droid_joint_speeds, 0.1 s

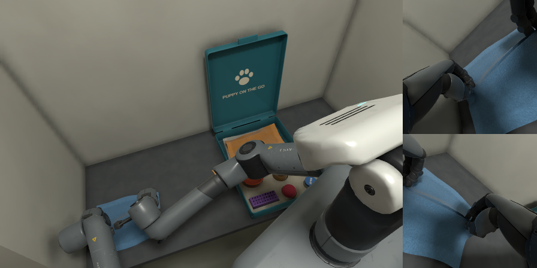R joints 58 0 -83 68 24 -88 111, 536 144 48, -2 0 -100, 91 -41 -2, 3, tips 17 42 121, 25 62 124, 6 60 124, -14 43 56. L joints 13 30 -11 88 37 -59 -13, 608 309 26, 1 5 -100, -92 40 1, 0, tips 18 -49 119, 24 -56 124, 6 -51 121, -14 -42 57. Torso joints 702. Base. Camera 59 194 930, 54 -36 -76, -64 -76 -9

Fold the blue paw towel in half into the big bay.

[0.00, 0.00, 0.00, 0.00, 0.00, 0.00, 0.00, 1.00, 0.000, 0.000, 0.000, 0.000, 0.000, 0.000, 0.000, 0.000, 0.000, 0.000, 0.000, 0.000, 0.03, 0.03, 0.02, 0.04, 0.10, -0.08, -0.03, 0.59, -0.004, 0.134, 0.011, 0.006, -0.092, 0.005, 0.000, -0.090, 0.002, 0.000, 0.012, 0.021, 0.000, 0.000, 0.000, 0.00]
